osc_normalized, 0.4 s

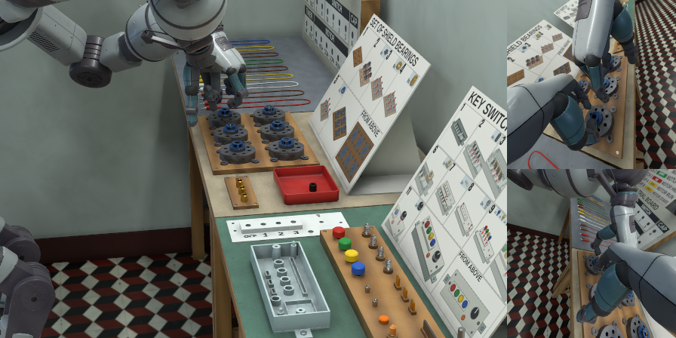R 527 -171 67, -4 -4 -100, 68 73 -5, 68, tips 21 -3 153, 21 118 154, 9 54 93. L 611 -97 46, 0 0 -100, -36 93 0, 13, tips 24 -34 133, 26 -81 135, 8 -54 93. Base. Camera -85 -1876 707, 36 84 -40, 92 -40 -1

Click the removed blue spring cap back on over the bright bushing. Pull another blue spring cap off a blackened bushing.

[0.060, 0.034, -0.181, 0.000, 0.000, 0.000, -0.14, 0.000, 0.000, 0.000, 0.000, 0.000, 0.000, 0.000, 0.000, 0.000, -0.007, -0.007, -0.085, 0.000, 0.000, 0.000, 0.78, 0.000, 0.000, 0.000, 0.000, 0.000, 0.000, 0.000, 0.000, 0.000, 0.000, 0.000, 0.000]
